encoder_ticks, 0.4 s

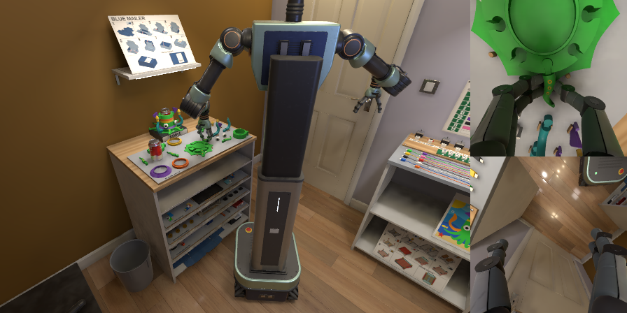R joints 6 59 78 58 -90 -100, 424 -592 1078, 0 0 -100, 0 100 0, 126, tips 0 -75 146, 12 74 147, -12 74 147. L joints -18 34 93 33 -74 -116, 323 423 892, 2 1 -100, 47 88 1, 13, tips 0 16 145, 12 -15 146, -12 -14 146. Torso joints 945. Base. Camera -1016 177 1625, 84 3 -54, 5 -100 1
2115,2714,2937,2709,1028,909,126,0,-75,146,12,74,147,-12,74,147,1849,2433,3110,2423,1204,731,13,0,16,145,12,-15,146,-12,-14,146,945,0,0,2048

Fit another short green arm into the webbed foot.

2115,2714,2937,2709,1027,909,126,0,-75,146,12,74,147,-12,74,147,1849,2433,3109,2423,1204,731,21,0,19,146,12,-19,146,-12,-18,146,945,0,0,2048
